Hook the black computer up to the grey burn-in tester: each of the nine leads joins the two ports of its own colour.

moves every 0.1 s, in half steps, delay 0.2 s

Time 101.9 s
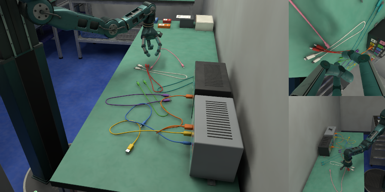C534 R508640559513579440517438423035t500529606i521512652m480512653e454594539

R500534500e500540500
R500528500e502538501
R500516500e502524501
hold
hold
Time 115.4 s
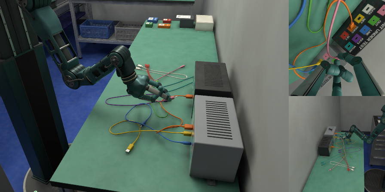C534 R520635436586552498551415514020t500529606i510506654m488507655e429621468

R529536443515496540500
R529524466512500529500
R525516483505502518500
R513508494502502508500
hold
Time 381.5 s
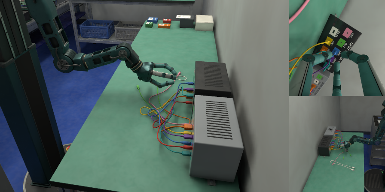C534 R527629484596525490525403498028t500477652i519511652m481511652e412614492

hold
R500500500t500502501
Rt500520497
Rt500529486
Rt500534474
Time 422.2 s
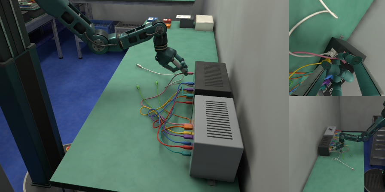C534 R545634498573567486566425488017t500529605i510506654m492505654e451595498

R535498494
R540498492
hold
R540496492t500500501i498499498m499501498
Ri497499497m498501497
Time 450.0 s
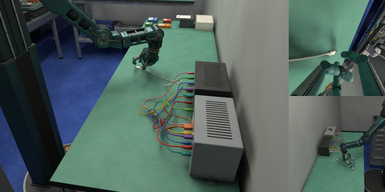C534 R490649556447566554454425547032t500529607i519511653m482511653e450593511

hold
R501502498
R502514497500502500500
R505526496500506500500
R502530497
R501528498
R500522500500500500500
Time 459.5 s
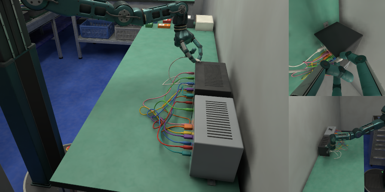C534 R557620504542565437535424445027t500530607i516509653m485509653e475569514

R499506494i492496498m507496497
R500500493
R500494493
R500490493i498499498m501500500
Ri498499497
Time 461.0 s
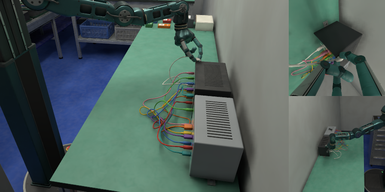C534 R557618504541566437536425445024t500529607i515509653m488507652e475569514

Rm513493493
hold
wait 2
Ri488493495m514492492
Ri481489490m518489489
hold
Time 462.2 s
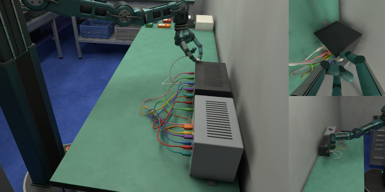C534 R557618504541566437536424445024t500530607i515509654m488507652e475569514

hold
R486494515
R473490528499500497500
R462494530501500491500
R452496527501500487500
R449498525501500484500
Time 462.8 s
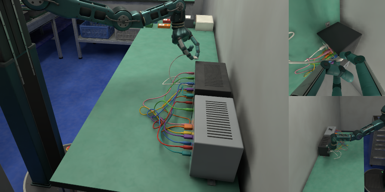C534 R552617508543565437534424445024t500530607i515509654m488507652e471579516

R445500513502498478500
R438504501502496471500
R435506494501494468500
R430508484499490468500
R421512457493480474500
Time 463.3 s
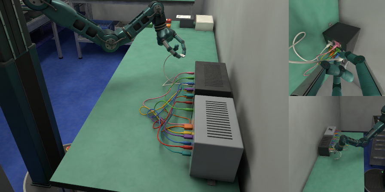C534 R536618511559554441518419444023t500529607i515509654m488507652e452605515

R415516428486470482500
R423514404479466492500
R437512394477466500500
R450514388475466503500
R459514385475466503500
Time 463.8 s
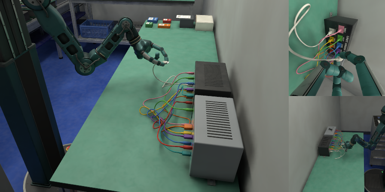C534 R516621492580538455520410460023t500530607i515509654m488507652e424625499

R466510382473466505500
R473508381475466506500
R481510380476468508500
R489510379476472508500
R498510379479476508500
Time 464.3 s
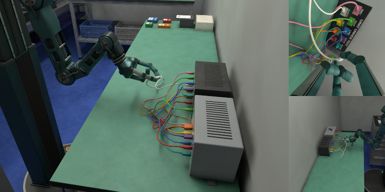C534 R507624460591534475533406490023t500530607i515509654m488507652e411629488

R507512379483480508500
R519514384486488510500
R532516393495494516500
R550518406510498530500
R562518423520500543500
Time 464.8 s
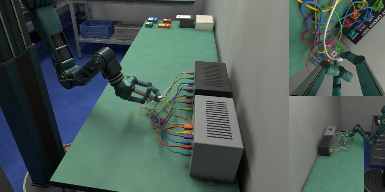C534 R511628428590540485541409509023t500529607i515509654m489507652e422623472

R568516448523500543500
R565516472519502533500
R550512489511502521500
R532508494
R515504498
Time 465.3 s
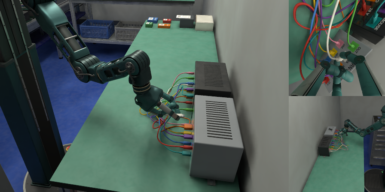C534 R526633415574567495567426495023t500530607i515509654m489507652e444605456

R504500500500500500500
R500500500
hold
hold
hold
R506502499501500503500
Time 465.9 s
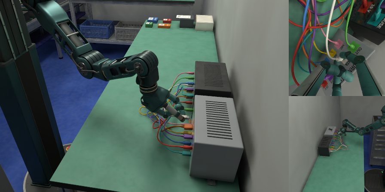C534 R529633415573568495568427495023t500530607i515509654m489507652e448600454

R509502496501498506500
R512500496501498506500
R511500497
R508498498
R504498498
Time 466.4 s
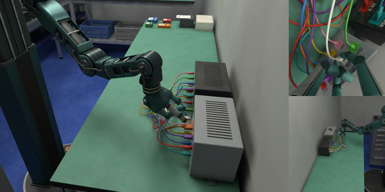C534 R531634414571571496571429495023t500529607i515509654m489507652e451596453

R504500500
R505500503
R504500500
R504498498
R507498497
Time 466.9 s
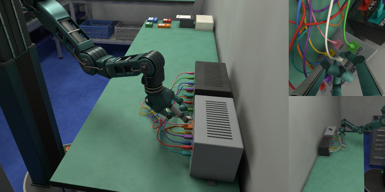C534 R532634414571571496571429495023t500530607i515509654m489506652e452595453

R507500500
hold
hold
R511500497
R518500497
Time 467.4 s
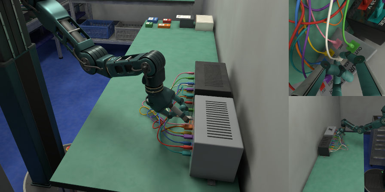C534 R533634414571571496571429495023t500529607i515509654m489506652e452595453

R524500496
R524500496
R521500497
R515500498
R510500499
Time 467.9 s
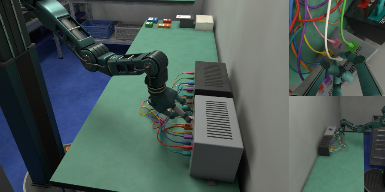C534 R534634413570571497571430495023t500529607i515509654m489506652e454592452

R504500500
hold
hold
Ri501500500m499500498
Ri504502500m490506499
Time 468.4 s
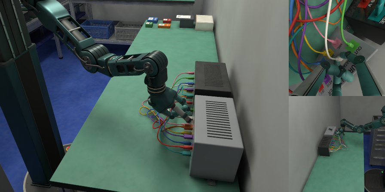C534 R534634413570571496571430495023t500530607i515509654m489506652e453593452

Ri505503500
Rm490506498
Ri501500500m495503501
Ri499499499m497502503
Ri498499499m501499504
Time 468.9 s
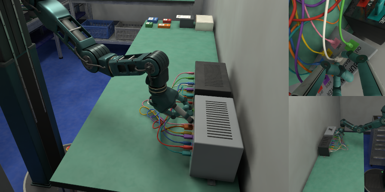C534 R535634414571571496571429495034t500529607i520512654m480512649e454593452

Rm505497503
Ri499499500m505497502
hold
Rm501499500
Rm498501498
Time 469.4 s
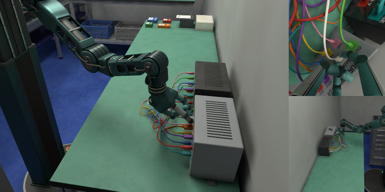C534 R535634413571571496571429495029t500530607i518510654m484509654e454593452

R496498500m497502498
R479490503498500496500m497502499
R461480509495500490500i501500499
R447472516489500479500
R440464521485500472500
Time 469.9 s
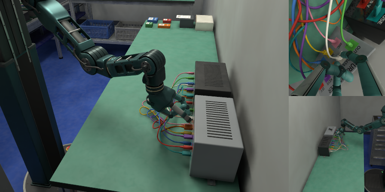C534 R531631414573568495568427496031t500530607i518510653m482510652e450599454

R427462530483500468500
R413462544481500467500
R401468556483500468500
R392480562486498470500
R394492563488498474500
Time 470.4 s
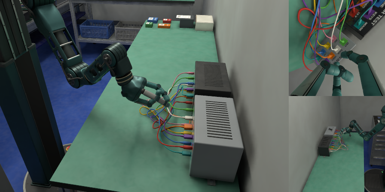C534 R510621424589543485544411509031t500529607i518511653m482511652e426621468

R407498555492500483500
R426500543496500491500
R450502530499500494500
R469502519498500496500
R486502508
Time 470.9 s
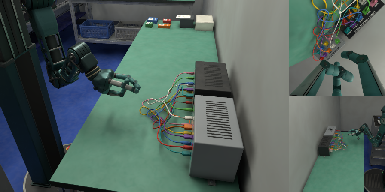C534 R488619437594529483531406515031t500530607i518511653m482511652e405629483

hold
hold
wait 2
Rt500492518i513508500m486508501
Rt500479533i515509501m484509502
Rt500474533i516509501m483510501
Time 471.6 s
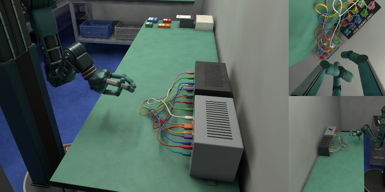C534 R485619438595528483530406516032t500529607i519511653m481511652e401630487

Rt500479516i517510500m483510500
Rt500479510i517510499m484509499
Rt500478508
Rt500478507i507504499
Rt500485501
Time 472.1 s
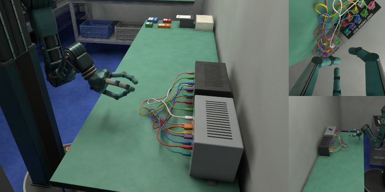C534 R485620438595528483530406516054t500496644i544525653m456526653e401630487

Rt500483501
Rt500470504
Rt500468504
hold
hold
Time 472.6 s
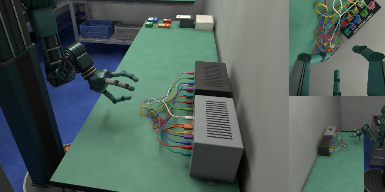C534 R485619438595528483530406516084t500460652i548528652m452528653e401630487

hold
hold
hold
hold
hold
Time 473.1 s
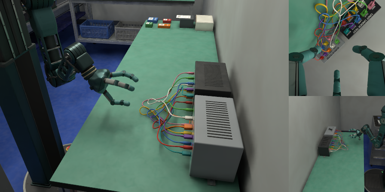C534 R485619438595528483530406516095t500444652i548528652m452528653e401630487

hold
hold
hold
hold
hold
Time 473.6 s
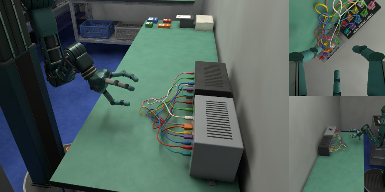C534 R485619438595528483530406516095t500444652i548528652m452528653e401630487

done
